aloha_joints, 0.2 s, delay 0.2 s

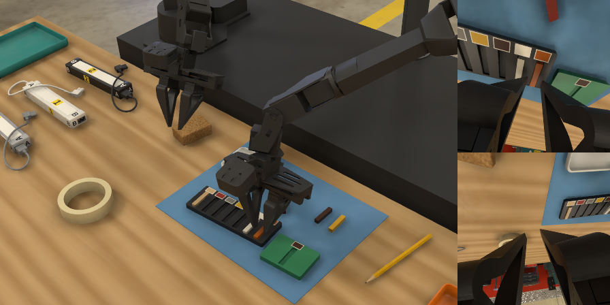R joints 54 13 107 -32 39 60, 386 -129 108, 50 14 -85, -28 96 -1, 20. L joints 50 33 87 -18 52 67, 422 113 30, 29 4 -96, -11 99 0, 20. Camera 952 643 790, -52 -58 -63, -70 71 -7
[0.877, 0.582, 1.514, -0.312, 0.908, 1.162, 0.30, 0.951, 0.233, 1.874, -0.554, 0.673, 1.043, 0.31]

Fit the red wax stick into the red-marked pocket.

[0.856, 0.452, 1.557, -0.292, 0.968, 1.110, 0.30, 1.032, 0.441, 1.578, -0.360, 0.796, 0.789, 0.30]
